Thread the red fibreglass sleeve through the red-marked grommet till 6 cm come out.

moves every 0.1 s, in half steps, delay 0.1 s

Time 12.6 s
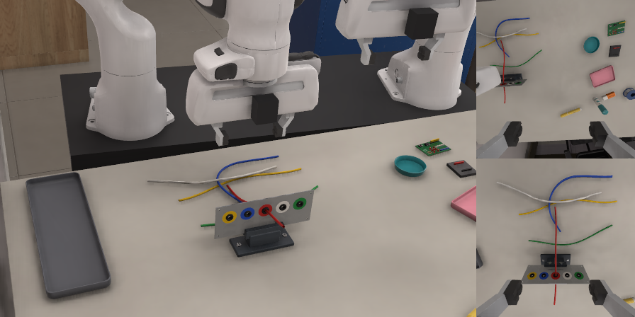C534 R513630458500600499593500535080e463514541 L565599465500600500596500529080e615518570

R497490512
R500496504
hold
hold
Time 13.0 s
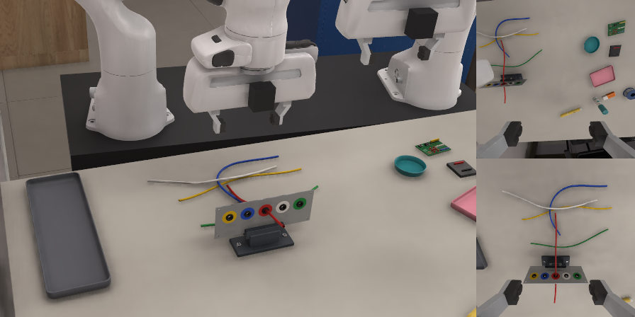C534 R512628460500600500594500535080e462514547 L565599464500600500596500529080e615518570

hold
hold
hold
hold
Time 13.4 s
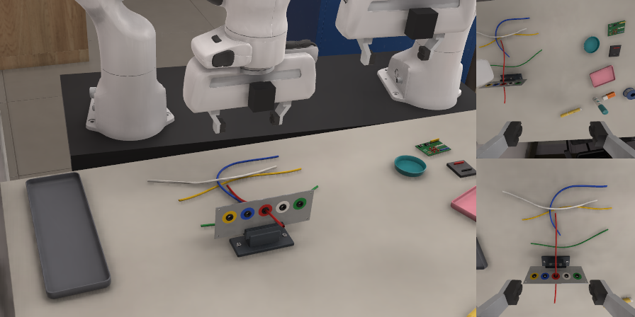C534 R512628460500600500594500535080e462514547 L565599464500600500596500529080e615518570

hold
hold
hold
hold
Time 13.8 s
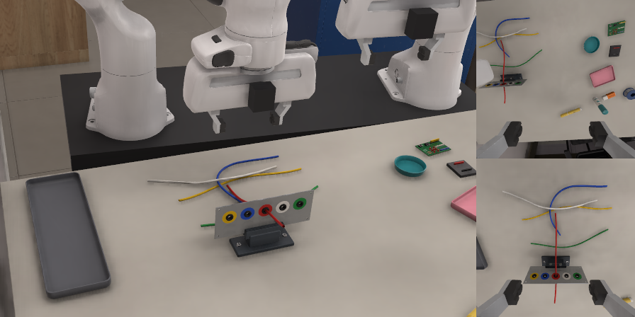C534 R512628460500600500594500535080e462514547 L565599464500600500596500529080e615518570

done
